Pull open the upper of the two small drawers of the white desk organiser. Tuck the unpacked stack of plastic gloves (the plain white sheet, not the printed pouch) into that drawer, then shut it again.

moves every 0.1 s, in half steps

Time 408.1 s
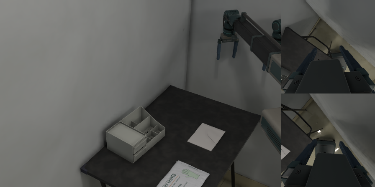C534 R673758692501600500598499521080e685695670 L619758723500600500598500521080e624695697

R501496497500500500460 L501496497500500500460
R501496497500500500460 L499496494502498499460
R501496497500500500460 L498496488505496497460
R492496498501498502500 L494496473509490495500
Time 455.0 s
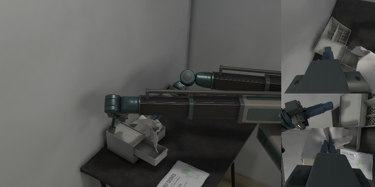C534 R512751566437564456548576543007e576710590 L482760587510579561599500483000e502710547

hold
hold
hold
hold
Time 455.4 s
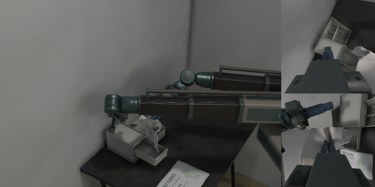C534 R512751566437564456548576543007e576710590 L482760587510579561599500483000e502710547

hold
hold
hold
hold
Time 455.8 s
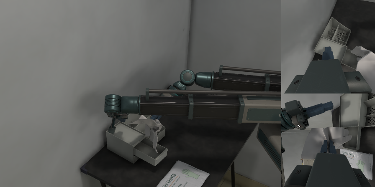C534 R512751566437564456548576543007e576710590 L482760587510579561599500483000e502710547

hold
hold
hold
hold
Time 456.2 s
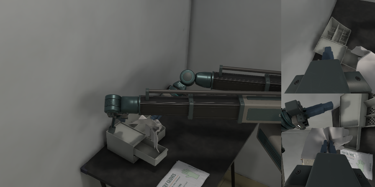C534 R512751566437564456548576543007e576710590 L482760587510579561599500483000e502710547

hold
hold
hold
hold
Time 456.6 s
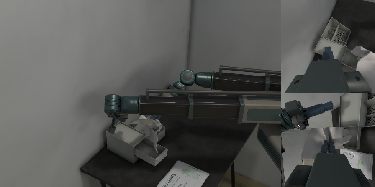C534 R512751566437564456548576543007e576710590 L482760587510579561599500483000e502710547

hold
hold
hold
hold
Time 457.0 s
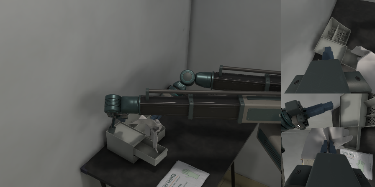C534 R512751566437564456548576543007e576710590 L482760587510579561599500483000e502710547

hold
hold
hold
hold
